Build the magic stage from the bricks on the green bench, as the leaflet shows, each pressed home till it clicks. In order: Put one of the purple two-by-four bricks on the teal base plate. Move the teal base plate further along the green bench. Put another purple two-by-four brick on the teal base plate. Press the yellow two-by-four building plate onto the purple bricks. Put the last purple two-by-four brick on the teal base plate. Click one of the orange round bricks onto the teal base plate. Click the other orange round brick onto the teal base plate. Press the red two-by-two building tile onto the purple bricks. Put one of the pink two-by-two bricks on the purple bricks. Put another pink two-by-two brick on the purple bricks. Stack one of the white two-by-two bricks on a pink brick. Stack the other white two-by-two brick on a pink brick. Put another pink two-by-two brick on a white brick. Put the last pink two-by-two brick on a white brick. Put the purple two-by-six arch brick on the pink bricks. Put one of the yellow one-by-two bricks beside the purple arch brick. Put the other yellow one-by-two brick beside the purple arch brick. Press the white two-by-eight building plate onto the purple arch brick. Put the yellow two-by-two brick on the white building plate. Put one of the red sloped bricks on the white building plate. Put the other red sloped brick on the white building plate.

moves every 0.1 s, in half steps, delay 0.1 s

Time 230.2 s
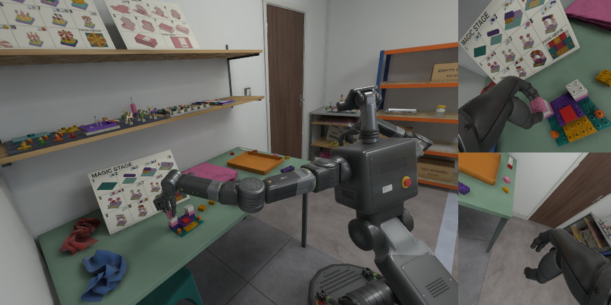C519 R674627583500600500465500594044t515517625i524576625m506576625r490540566l479539560e750615540 L420639460501600501575500434026t515475624i523435625m507434625r490458556l478458551e508599418

hold
L500512498
L502506498
hold
L502504500
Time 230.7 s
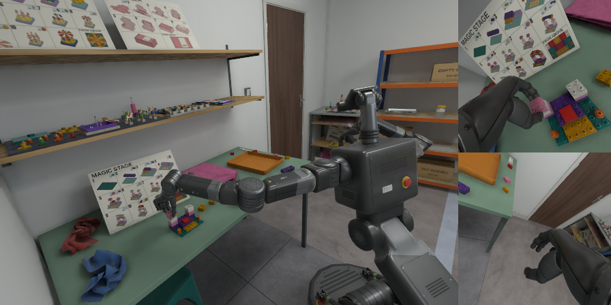C519 R674627583500600500465500594044t515517625i524576625m506576625r490540566l479539560e750615540 L420639460501600501575499434026t515475624i523435625m507434625r490458556l478458551e508599418

hold
hold
L502508500
L502510502
L502514502
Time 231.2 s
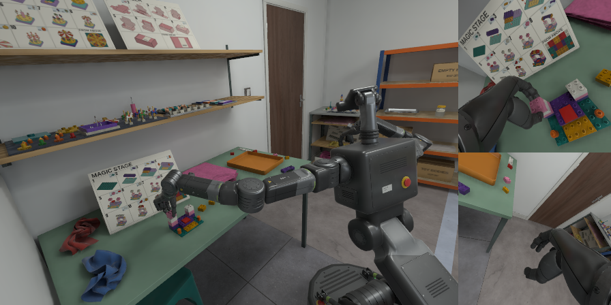C519 R674627583500600500465500594044t515517625i524576625m506576625r490540566l479539560e750615540 L420639460501600501575500434026t515475624i523435625m507434625r490458556l478458551e508599417

L502518500
L502520500
L502522500
hold
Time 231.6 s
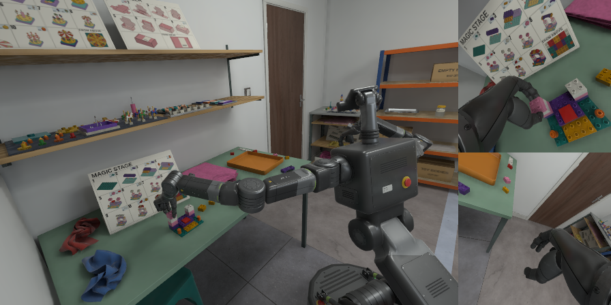C519 R674627583500600500465500594044t515517625i524576625m506576625r490540566l479539560e750615540 L420640460501600501575500434026t514475624i523435625m507434625r490458556l478458551e508599417

hold
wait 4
L502510500
L502500500
L500498500
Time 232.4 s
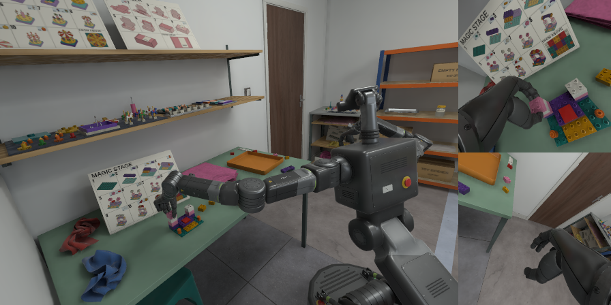C519 R674627583500600500465500594044t515517625i524576625m506576625r490540566l479539560e750615540 L420640460501600501575500434026t514475624i523435625m507434625r490458556l478458551e508599417

hold
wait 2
L502500502t501487497i499507498m499506498
L502498502t500501500i500501500m500501500
Li500499500m500499500
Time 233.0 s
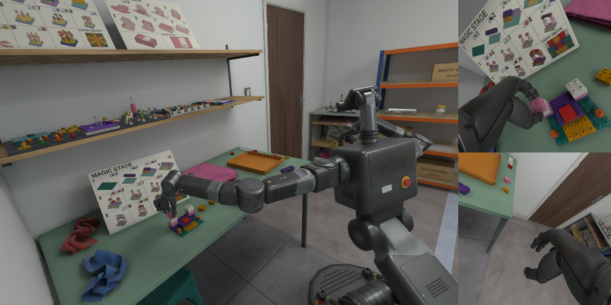C519 R674627583500600500465500594044t515517625i524576625m506576625r490540566l479539560e750615540 L420640460502600500575499434027t515476624i523435625m507434625r490458556l478458551e508599417

L502494502t500501500i500498500m500498500
L504476504t500501500i500497500m500497500
L511456512500502500500t500502500i500497500m500497500
L528456543500506500500t500507500i500491500m500492500r500500503l500501503
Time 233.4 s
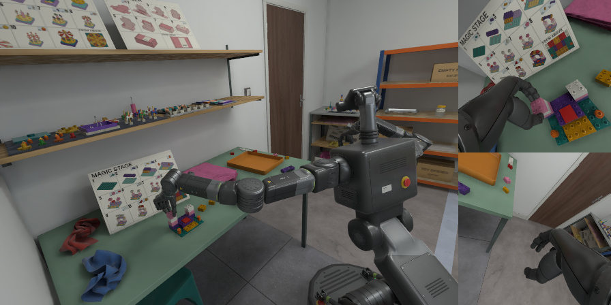C519 R674627583500600500465500594044t515517625i524576625m506576625r490540566l479539560e750615540 L420637461502600500575499434032t514479624i523432626m507431625r490458556l478458551e508598418

L547472574500510500500t501509500i500488500m500489500r500501504
L560490595500512502500m500490500r500502508l501502506
L562500597500512502500t500503500
L563504599500514500500t500501500m499498500l500500503
